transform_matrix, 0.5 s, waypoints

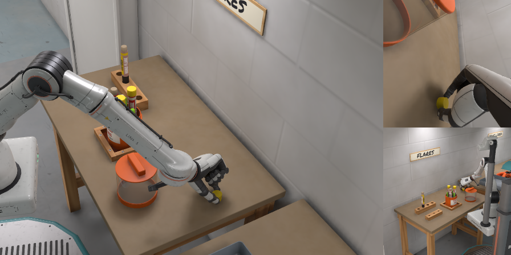R 751 -142 26, 51 -16 -84, 29 96 -1, 14, tips 21 40 177, 21 89 179, 9 62 98, -14 58 87, -31 57 79. Camera 409 -1142 1192, 18 74 -65, 98 -20 5
matrix: -0.806 0.294 0.513 0.751 0.244 0.956 -0.164 -0.142 -0.539 -0.007 -0.842 0.026; gripper: 0.014; thumb: 0.021 0.040 0.177; index: 0.021 0.089 0.179; middle: 0.009 0.062 0.098; ring: -0.014 0.058 0.087; little: -0.031 0.057 0.079

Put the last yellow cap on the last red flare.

matrix: -0.810 0.294 0.508 0.728 0.246 0.956 -0.160 -0.115 -0.532 -0.005 -0.847 0.109; gripper: 0.000; thumb: 0.021 0.044 0.176; index: 0.022 0.084 0.178; middle: 0.009 0.062 0.097; little: -0.030 0.057 0.079
